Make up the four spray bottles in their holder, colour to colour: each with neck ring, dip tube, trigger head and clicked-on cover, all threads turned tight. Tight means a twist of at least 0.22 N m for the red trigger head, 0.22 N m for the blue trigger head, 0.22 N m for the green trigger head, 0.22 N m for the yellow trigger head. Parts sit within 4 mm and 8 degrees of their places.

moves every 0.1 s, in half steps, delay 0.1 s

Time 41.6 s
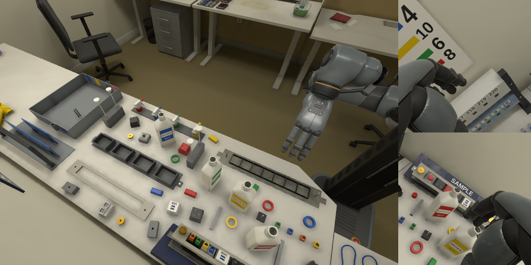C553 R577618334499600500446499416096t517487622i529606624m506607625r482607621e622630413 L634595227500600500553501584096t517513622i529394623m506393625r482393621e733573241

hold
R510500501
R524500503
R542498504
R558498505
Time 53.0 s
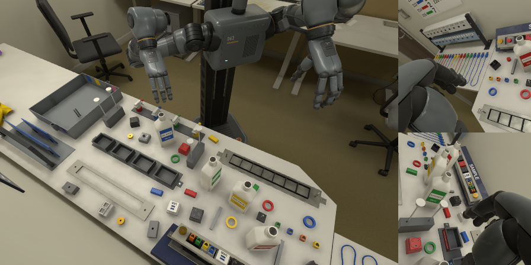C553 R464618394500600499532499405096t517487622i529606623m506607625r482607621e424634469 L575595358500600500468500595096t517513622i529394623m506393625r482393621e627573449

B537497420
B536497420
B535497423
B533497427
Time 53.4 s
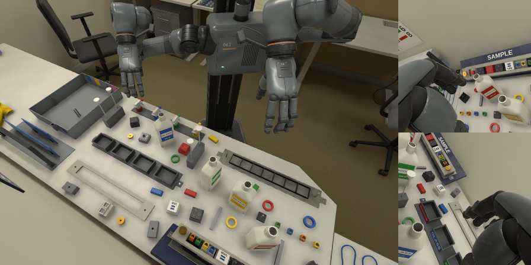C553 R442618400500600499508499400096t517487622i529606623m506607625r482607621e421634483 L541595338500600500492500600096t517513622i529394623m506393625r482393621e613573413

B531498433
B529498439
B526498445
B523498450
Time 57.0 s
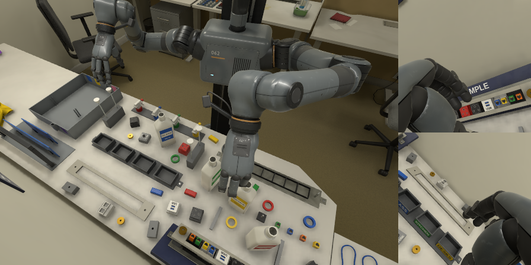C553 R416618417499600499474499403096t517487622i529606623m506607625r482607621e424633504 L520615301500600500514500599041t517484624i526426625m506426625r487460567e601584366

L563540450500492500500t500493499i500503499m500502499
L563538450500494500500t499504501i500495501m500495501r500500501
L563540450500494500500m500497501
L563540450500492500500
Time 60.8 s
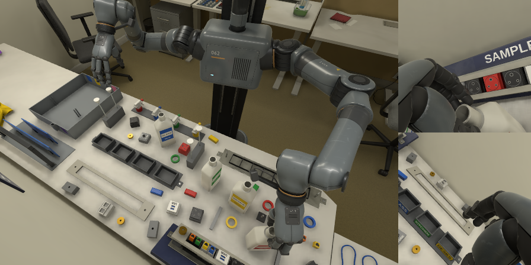C553 R416618417499600500474499403096t517487622i529606623m506607625r482607621e424633504 L552652278500600500501500600027t517475624i525432625m506431625r487460567e616600366

Lt500496500i499506500m500505500
L500500500t500501500i500502500m500506500
Li500501499m500506500
Lm500506500
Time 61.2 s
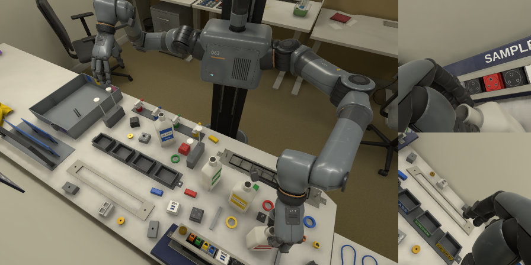C553 R416618417499600499474499403096t517487622i529606623m506607625r482607621e424633504 L553652278500600500501500600021t516474624i525436625m506438625r487460567e616600366

L500496500t500498500i500502500m500501500
L498480500t501493499i500504500m500501499r500500499
L492458500500502500500t501491498i500505499m500501498r500500497
L476430499500506500500m500503498
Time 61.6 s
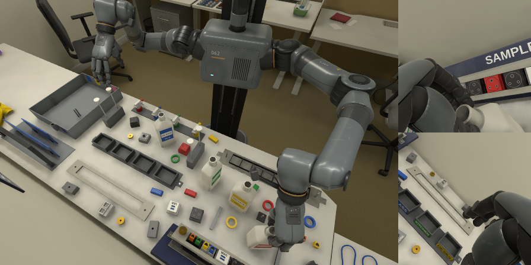C553 R416618417499600500474499403096t517487622i529606623m506607625r482607621e424633504 L552649278500600500501500600019t517474624i525437625m506439625r487460566e616600366

L462412498500510500500t500492498i500505498r500500497
L454404497500512500500r500500497
L450406497500512500500r500500497
L446408501498512500500t501492499r500500497
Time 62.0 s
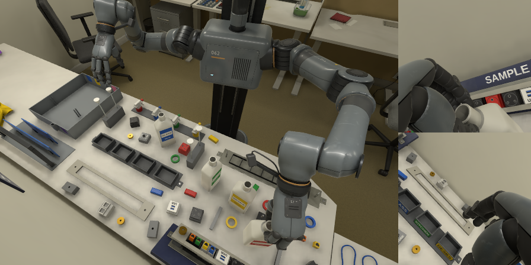C553 R416618417499600499474499403096t517487622i529606623m506607625r482607621e424633504 L544630277500600501508499600018t516473623i525437625m506440624r487460562e610594365

L442414505498512500500t502491499i500506499m500503499r500500497
L429432518500512500500t502490498m500504499
L418456533500514500500i499507498r500499498
L413484547500514500500t501490497r500499498
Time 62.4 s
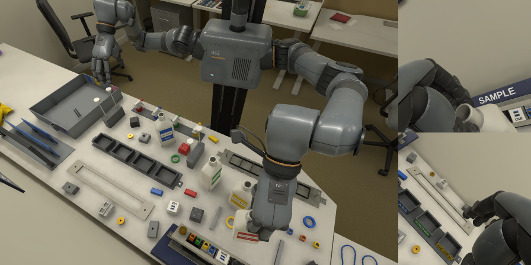C553 R416618417499600500474499403096t517487622i529606623m506607625r482607621e424633504 L530614280500600500517500599018t517473624i525437625m506440624r487460559e598588364

L413506555500512500500m500504498
L415518557500510500500t501493498i500505498m500502499r500499499
L415522557500510500500r500498499
L415522559500512500500
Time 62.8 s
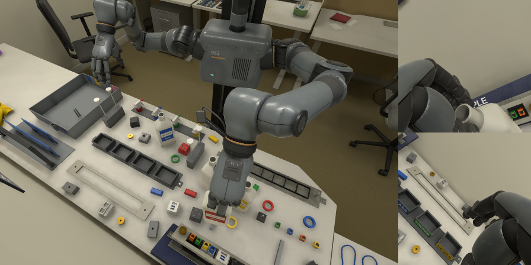C553 R416618417499600500474499403096t517487622i529606623m506607625r482607621e424633504 L511615291500600500526500597018t516474623i525438625m506440624r487458557e590586363

L413522559500512500500
L413522559500510500500
L415522559500510500500
L419524561500512500500
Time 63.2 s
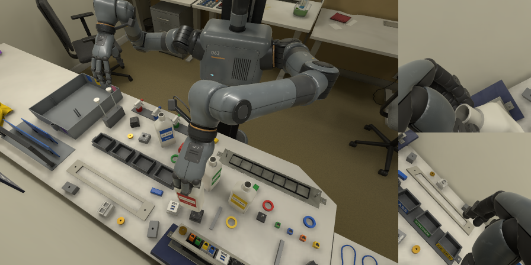C553 R416618417499600500474499403096t517487622i529606623m506607625r482607621e424633504 L491620304500600500534500594018t516473623i525438624m506440624r486457556e582587363

L423526563500512500500
L432534568500512502500
L440540576500512502500
L454546579500510500500
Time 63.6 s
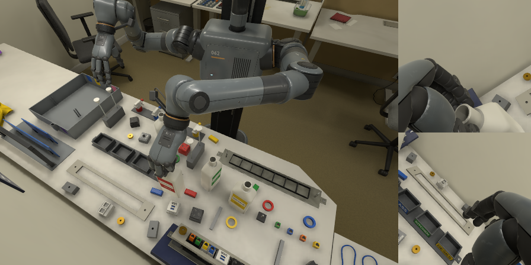C553 R416618417499600500474499403096t517487622i529606623m506607625r482607621e424633504 L475627319500600500542500591018t516473623i525438624m506440624r486457556e572588365

L466548578500510500500
L479540561500508500500
L488528543500506500500
L495514522
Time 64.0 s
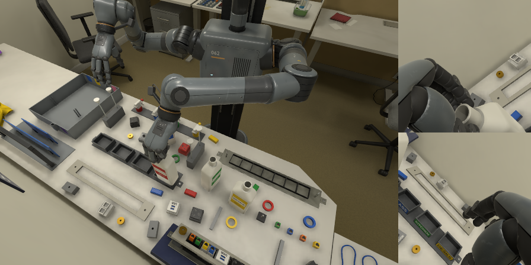C553 R416618417499600500474499403096t517487622i529606623m506607625r482607621e424633504 L468636334500600500548500588018t516473623i525438624m506440624r486457556e570590365

hold
hold
hold
hold
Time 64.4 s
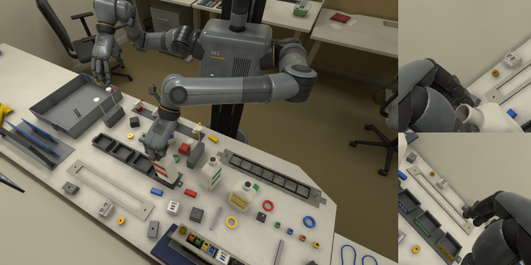C553 R416618417499600500474499403096t517487622i529606623m506607625r482607621e424633504 L468637336500600500549500587018t516474623i525438624m506440624r486457556e570591365

L500498500500506500500
L500498500500514500500
L500500500500522500500
L502500500500530500500
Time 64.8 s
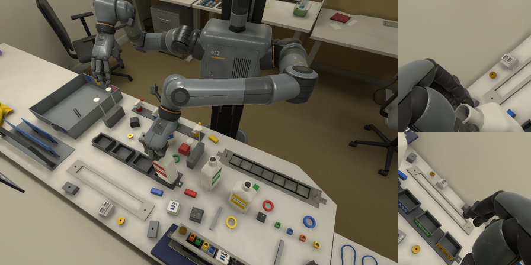C553 R416618417499600499474499403096t517487622i529606623m506607625r482607621e424633504 L468637336500600500555500583018t516474623i525438624m506440624r486457556e571591364

L502498498500532500500
L500498498500534502500
L500500500500534502500
L502500500502534500500
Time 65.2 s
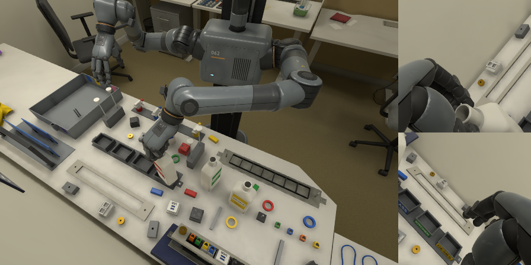C553 R416618417499600499474499403096t517487622i529606623m506607625r482607621e424633504 L468637335500600499574501567018t516474623i525438624m506440624r486457556e574595363

L500498500502532500500
L500500500500530500500
L500500500500524500500
L500500500500516500500
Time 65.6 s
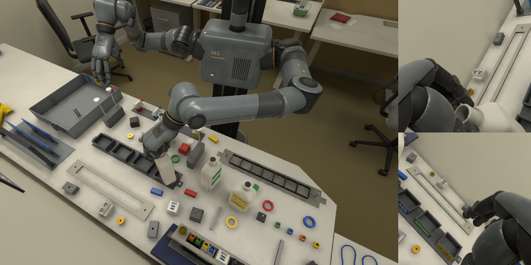C553 R416618417499600499474499403096t517487622i529606623m506607625r482607621e424633504 L468637335500600500588500548018t516473623i525438624m506440624r486457556e576599362

L500500500500508500500
hold
hold
L500500502500494500500
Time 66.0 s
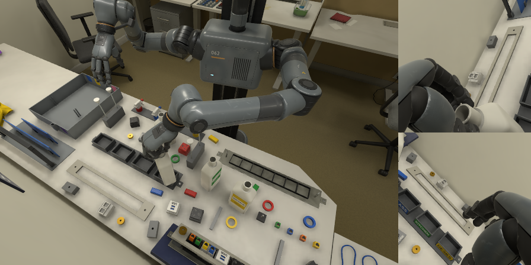C553 R416618417499600499474499403096t517487622i529606623m506607625r482607621e424633504 L468637335500600500590500544018t516473623i525438624m506440624r486457556e576600361

L500502504500486502500
L498504506500476502500
L496504506500468500500
L494504508500466500500
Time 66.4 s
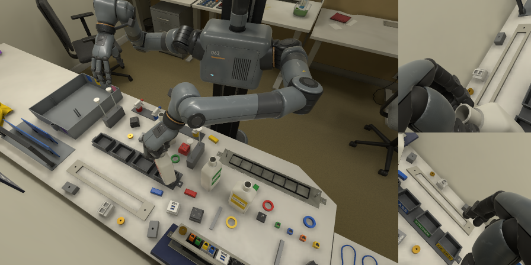C553 R416618417499600500474499403096t517487622i529606623m506607625r482607621e424633504 L468638336499600500583500555018t516473623i525438624m506440624r486457556e576599362

L494506508500466500500
L496506508500464500500
L496506508502464500500
L496504508502466502500
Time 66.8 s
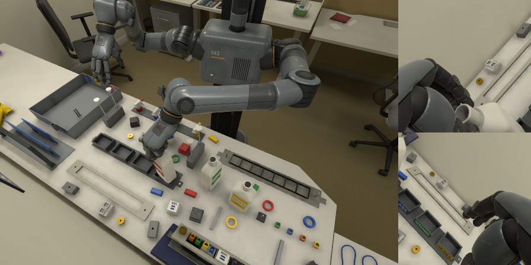C553 R416618417499600500474499403096t517487622i529606623m506607625r482607621e424633504 L467639338499600500566500575018t516473623i525438624m506440624r486457556e573594363

L496504508500468500500
L498506506500474500500
L498508504500482500500
L500514502
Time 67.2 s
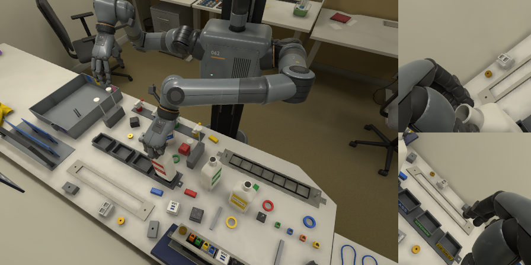C553 R416618417499600499474499403096t517487622i529606623m506607625r482607621e424633504 L466641339498600501548500588018t516473623i525438624m506440624r486457556e569592365

L500522502500498500500
L500528500
L500530500
L500532500
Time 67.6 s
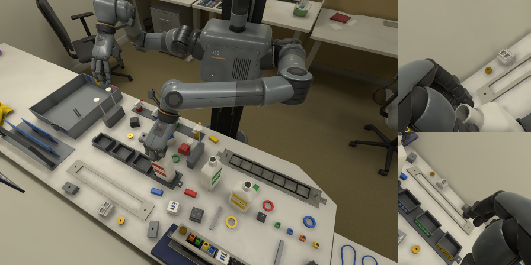C553 R416618417499600500474499403096t517487622i529606623m506607625r482607621e424633504 L466646339498600501546500589018t516473623i525438624m506440624r486457556e568593365

L500530500
L500518500
hold
Lt502491499i500506499
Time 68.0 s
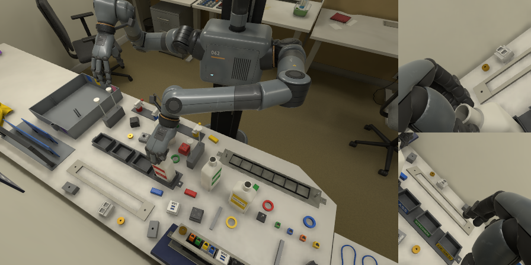C553 R416618417499600499474499403096t517487622i529606623m506607625r482607621e424633504 L466650340498600501546500589018t516474623i525438624m506440624r486457556e568595364

Lt502490498
Lt502489498i499507498m500503499
Rr500499500
Rr502480501
Rr504449488 Lm500502499
Rr505438458
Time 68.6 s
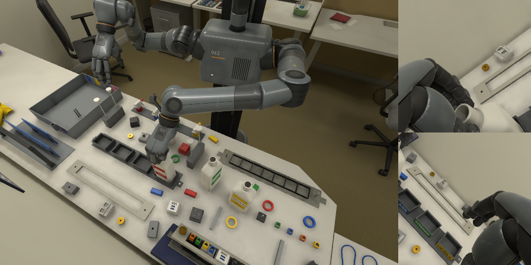C553 R416618417499600499474499403096t517487622i529606623m506607625r483594622e424633504 L466650340498600501546500589018t517473624i525438625m506440624r486457556e568595364

Rr503458448
Rr501485461
hold
Rr500500495
